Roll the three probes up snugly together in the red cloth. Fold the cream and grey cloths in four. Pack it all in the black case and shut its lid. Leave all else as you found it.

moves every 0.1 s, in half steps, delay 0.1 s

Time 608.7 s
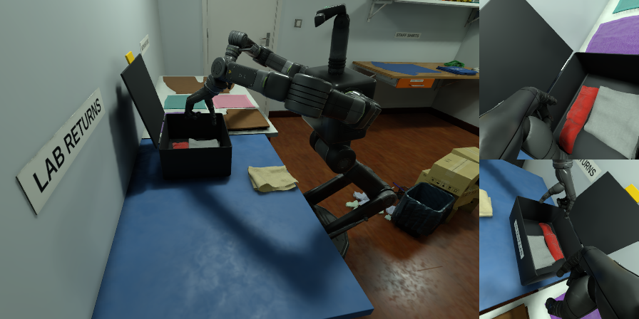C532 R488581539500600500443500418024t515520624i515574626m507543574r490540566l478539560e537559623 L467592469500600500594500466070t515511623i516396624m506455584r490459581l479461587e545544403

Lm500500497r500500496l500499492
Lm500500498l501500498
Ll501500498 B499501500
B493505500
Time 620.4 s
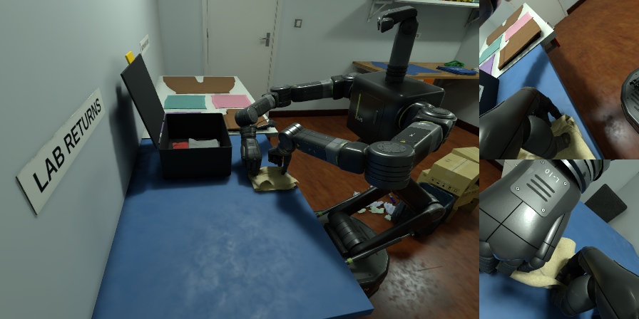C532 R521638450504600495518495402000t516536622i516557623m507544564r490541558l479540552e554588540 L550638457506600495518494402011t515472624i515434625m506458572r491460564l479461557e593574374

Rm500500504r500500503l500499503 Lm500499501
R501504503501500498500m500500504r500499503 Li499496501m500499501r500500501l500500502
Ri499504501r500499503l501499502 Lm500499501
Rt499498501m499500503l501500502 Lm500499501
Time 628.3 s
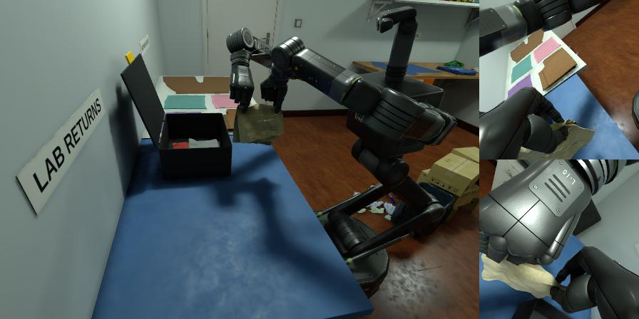C532 R506573452493600499518501402000t516539623i516554624m506545563r490543556l478542551e556551524 L535573457505600499518498402000t515461623i516446624m507455563r490457556l478459551e590546384

hold
hold
L502498501
hold
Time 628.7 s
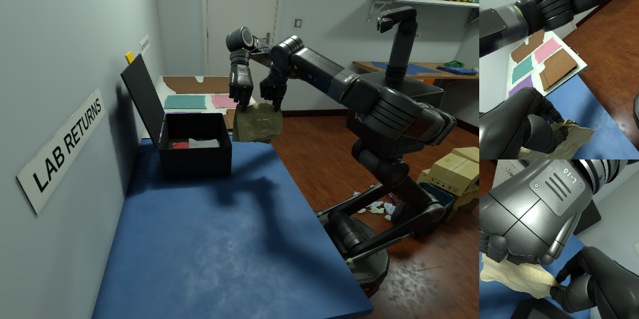C532 R506573452493600500518501402000t516539623i516554624m506545563r490543556l478542551e556550524 L535573457505600499518498402000t515461623i516446624m507455563r490457556l478459551e589546385

hold
hold
hold
hold
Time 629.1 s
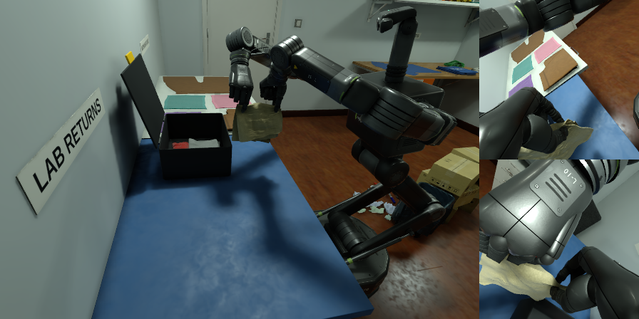C532 R506573452493600500518501402000t516539623i516554624m506545563r490543556l478542551e556550524 L535573458505600499518498402000t515461623i516446624m507455563r490457556l478459551e589546385

hold
hold
hold
hold
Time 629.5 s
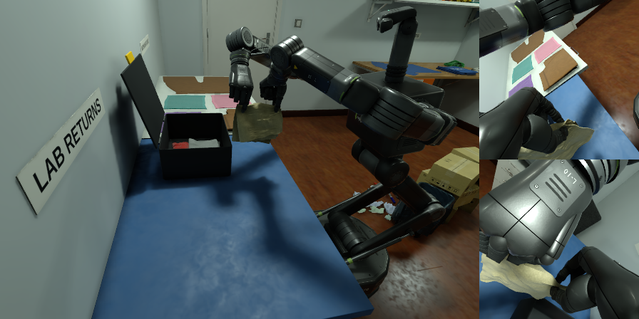C532 R506573452493600500518501402000t516539623i516554624m506545563r490543556l478542551e556550524 L535573458505600499518498402000t515461623i516446624m507455563r490457556l478459551e589546385

hold
hold
hold
hold
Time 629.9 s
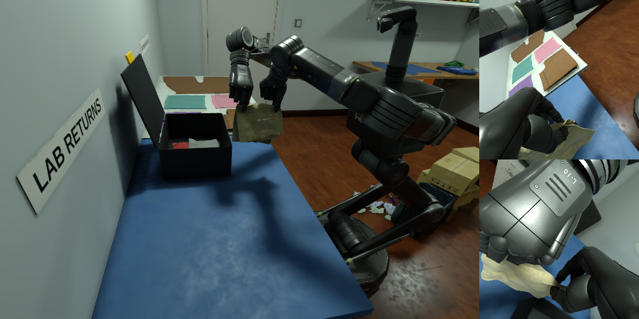C532 R506573452493600500518501402000t516539623i516554624m506545563r490543556l478542551e556550524 L535573458505600499518498402000t515461623i516446624m507455563r490457556l478459551e589546385

B504499500
B513497500
B525494500
B537491500
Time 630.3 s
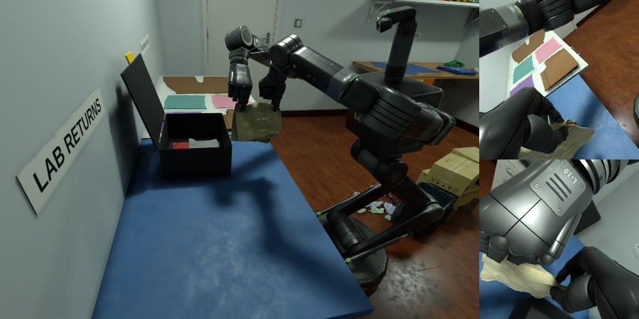C532 R504572452492600500518501402000t516539623i516554624m506545563r490543556l478542551e554550524 L533573458505600499518498402000t515461623i516446624m507455563r490457556l478459551e587546385

B546488500
B551487500
B553487501
B552487501
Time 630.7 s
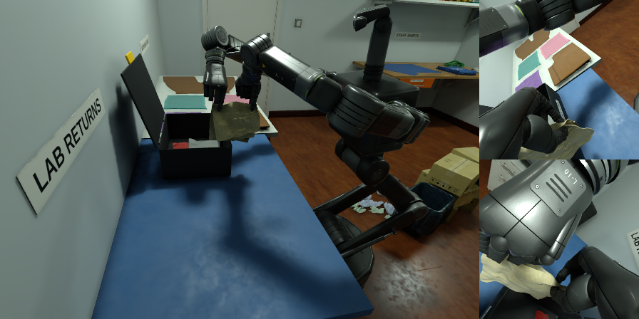C532 R482574454493600500518501402000t516539623i516554624m506545563r490543556l478542551e536550524 L511574459506600499518498402000t515461623i516446624m507455563r490457556l478459551e569546386

R509492501 B548488500
B540490500
B531492500
B520495500
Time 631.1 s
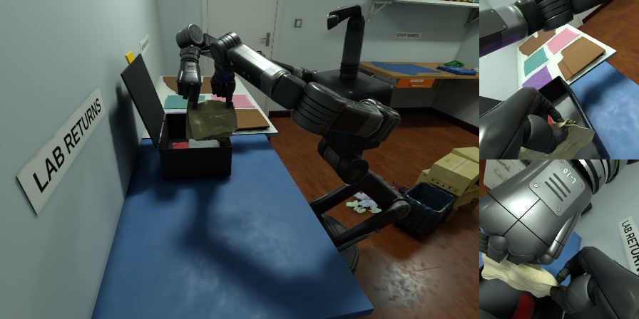C532 R463573455493600500518501402000t516539623i516554624m506545563r490543556l478542551e515550526 L492574460506600499518498402000t515461623i516446624m507455563r490457556l478459551e549546387

hold
hold
hold
hold
